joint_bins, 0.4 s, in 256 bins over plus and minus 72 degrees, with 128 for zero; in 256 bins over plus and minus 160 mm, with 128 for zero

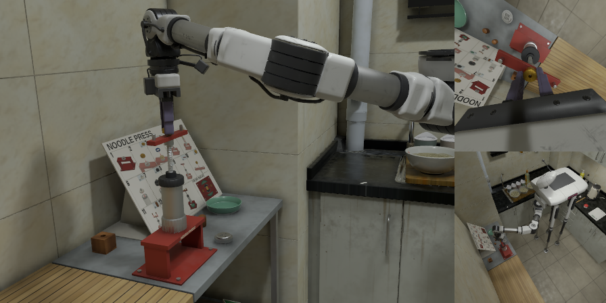R joints -52 104 80 76 79 103 111, 813 125 332, 1 0 -100, -67 74 0, 26. Torso joints 655. Base. Camera 276 956 501, 41 -88 -23, -91 -42 -4

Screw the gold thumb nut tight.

128 126 125 127 130 130 206 41 128 128 128 128
